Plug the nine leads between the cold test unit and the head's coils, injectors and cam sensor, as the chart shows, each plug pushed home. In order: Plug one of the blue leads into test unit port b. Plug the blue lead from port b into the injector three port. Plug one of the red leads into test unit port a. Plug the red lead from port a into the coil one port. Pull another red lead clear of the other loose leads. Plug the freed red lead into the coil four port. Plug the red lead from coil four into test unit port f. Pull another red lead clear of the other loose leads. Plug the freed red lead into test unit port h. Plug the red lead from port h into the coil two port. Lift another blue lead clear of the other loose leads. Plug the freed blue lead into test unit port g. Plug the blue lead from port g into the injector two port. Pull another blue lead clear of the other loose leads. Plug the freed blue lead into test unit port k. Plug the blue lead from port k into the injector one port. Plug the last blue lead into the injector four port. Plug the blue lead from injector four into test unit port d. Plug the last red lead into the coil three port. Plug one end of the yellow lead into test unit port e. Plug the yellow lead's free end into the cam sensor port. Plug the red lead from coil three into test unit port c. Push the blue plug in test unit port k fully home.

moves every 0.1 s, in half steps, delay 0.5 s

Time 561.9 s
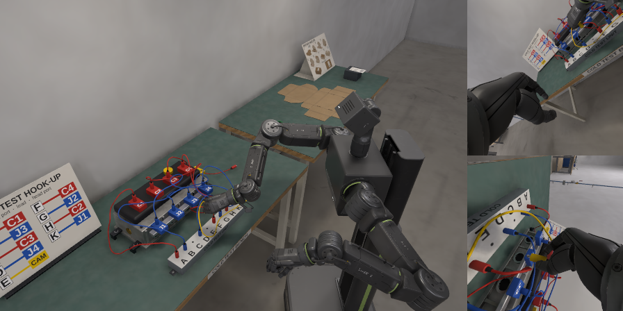C536 R473749500440560553432495427002t514529605i513551606m506537553r492536547l482535543e538698562 L531730412470595489591525468015t513480605i513441606m506463562r492466555l482467550e633720391

hold
R501498503
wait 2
R501540503e496540500
R501578503e493572496
R502598504e494598499 Le496504500
R503588502e498586499
R503558502e500562500
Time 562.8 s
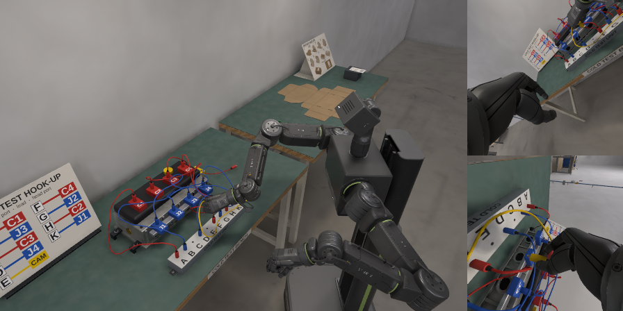C536 R473748500440560553432495427002t514529605i513551606m506537553r492536547l482535543e538698562 L531730412470595489591525468015t513480605i513441606m506463562r492466555l482467550e633720391

R503530502e501532498 Le500496500
Re501512498
hold
hold
hold
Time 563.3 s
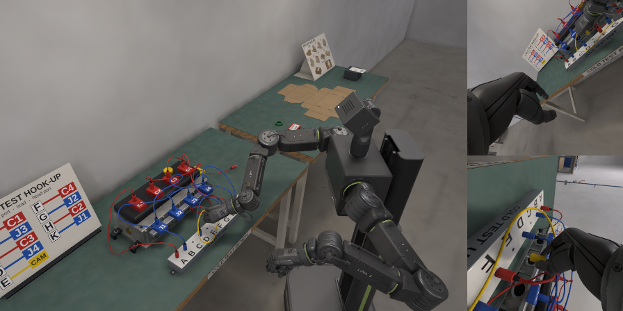C536 R473763500440560553431496427002t514529605i513551606m506537553r492536547l482535543e537710562 L531730412470595489591525468015t513480605i513441606m506463562r492466555l482467550e632720391

R504504498501500503500
R505510496e501522494
R506514494501500506500e503530492
R508514495501500506500e503530495
R507510497e503522495
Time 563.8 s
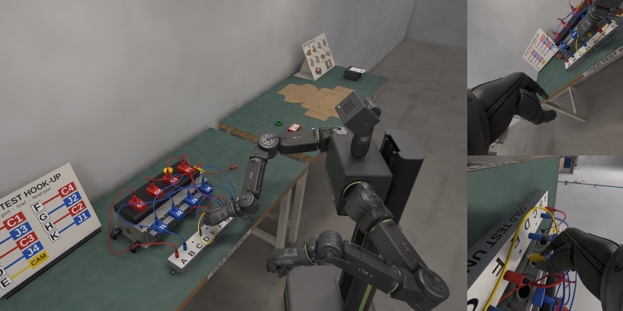C536 R473765500440560553432495427002t514529605i513551606m506537553r492536547l482535543e537714562 L531730412470595489591525468015t513480605i513441606m506463562r492466555l482467550e633720391

hold
hold
hold
hold
hold
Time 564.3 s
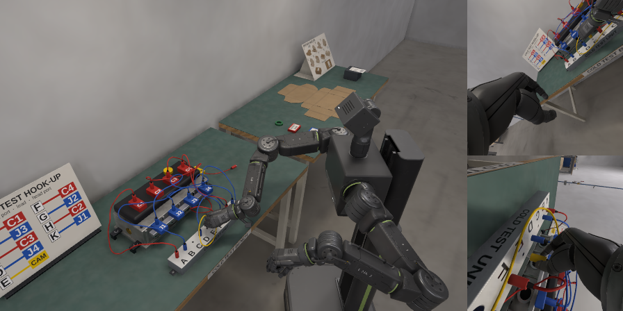C536 R474768499438558553432494427002t514529605i513551606m506537553r492536547l482535543e537718562 L531729412470595489591525468015t513480605i513441606m506463562r492466555l482467550e633720391

R502500501501500498500t502511496e502510501
R502502501e503522502
R502506501e503522502
R501506503e503516499
R501508503e503512499
R501508503499500502500
R502508504
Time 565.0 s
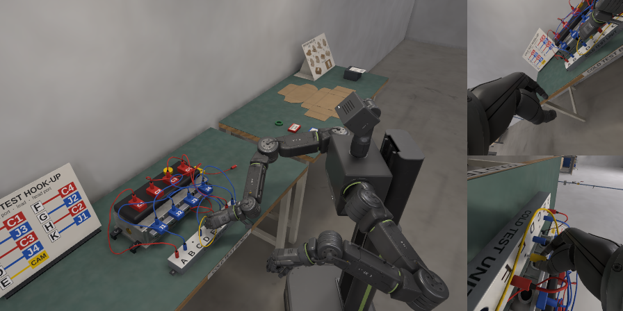C536 R474768499438557554432494427002t514529605i513551606m506537553r492536547l482535543e538720562 L531730412470595489591525468015t513480605i513441606m506463562r492466555l482467550e633720391

R502510504497500501500t501513496i502485495
R502510504497500501500t502515495i502483493
Rt503517494i503481492
Rt504519493i504479491
Rt504521491i504478490
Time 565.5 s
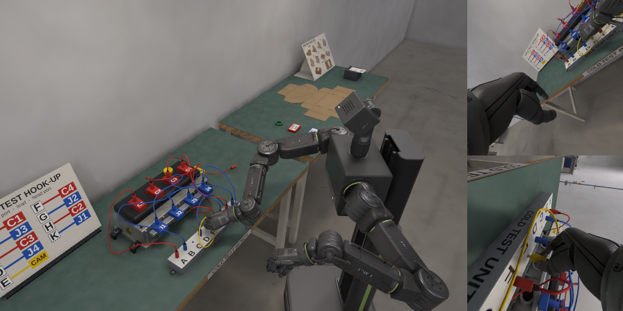C536 R474770499438557554432494427002t514529605i513551606m506537553r492536547l482535543e538723562 L532729412470595489591525468015t513480605i513441606m506463562r492466555l482467550e633720391

Rt504522490i504477489
hold
Rt504521491
hold
hold
